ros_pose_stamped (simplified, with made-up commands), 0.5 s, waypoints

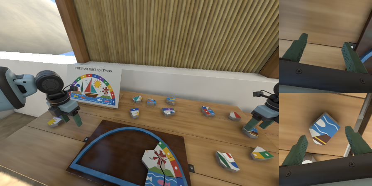R 548 -527 48, -1 0 -100, 21 -98 0, 75. L 501 344 70, -1 0 -100, -23 -97 1, 69. Base. Camera 228 6 426, 83 6 -55, 7 -100 0
right_pose: {position: {x: 0.5479, y: -0.5272, z: 0.0481}, orientation: {x: 0.995, y: 0.104, z: -0.003, w: 0.001}}
right_gripper: {position: 0.0747}
left_pose: {position: {x: 0.5015, y: 0.3438, z: 0.0698}, orientation: {x: 0.993, y: -0.117, z: -0.005, w: 0.002}}
left_gripper: {position: 0.0686}
base: {forward: 0.0000, left: 0.0000, turn_left: 0.000}

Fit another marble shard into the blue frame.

right_pose: {position: {x: 0.5477, y: -0.5268, z: 0.0481}, orientation: {x: 0.994, y: 0.109, z: -0.003, w: 0.001}}
left_pose: {position: {x: 0.5413, y: 0.4718, z: 0.0623}, orientation: {x: 0.996, y: -0.092, z: -0.003, w: 0.000}}
base: {forward: -0.0002, left: 0.0004, turn_left: 0.000}
